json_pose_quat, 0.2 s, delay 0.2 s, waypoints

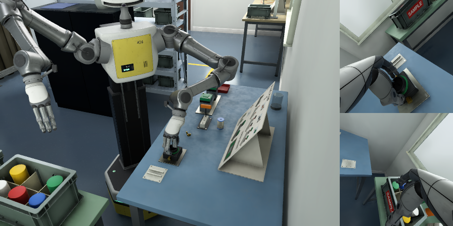R 478 -476 288, 0 0 -100, 100 0 0, 104, tips 9 -10 133, 25 112 135, 7 113 135, -11 113 131. L 592 -15 53, 5 3 -100, -59 80 0, 57, tips 13 -14 134, 25 -87 136, 7 -87 135, -11 -44 71. Base. Camera 1468 -424 841, -77 36 -53, 44 90 -4
{"right": {"position": [0.478, -0.476, 0.288], "rotation": [0.002, -0.707, -0.707, 0.000], "gripper": 0.104, "thumb": [0.009, -0.010, 0.133], "index": [0.025, 0.112, 0.135], "middle": [0.007, 0.113, 0.135], "ring": [-0.011, 0.113, 0.131]}, "left": {"position": [0.592, -0.015, 0.053], "rotation": [0.029, -0.312, 0.950, 0.009], "gripper": 0.057, "thumb": [0.013, -0.014, 0.134], "index": [0.025, -0.087, 0.136], "middle": [0.007, -0.087, 0.135], "ring": [-0.011, -0.044, 0.071]}, "base": [0.000, 0.000, 0.000]}

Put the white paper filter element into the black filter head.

{"right": {"rotation": [0.001, -0.707, -0.707, 0.000]}, "left": {"rotation": [0.029, -0.317, 0.948, 0.008], "gripper": 0.068, "thumb": [0.012, -0.008, 0.134], "index": [0.026, -0.093, 0.136], "middle": [0.007, -0.093, 0.135], "ring": [-0.011, -0.043, 0.071]}, "base": [0.000, 0.000, -0.001]}
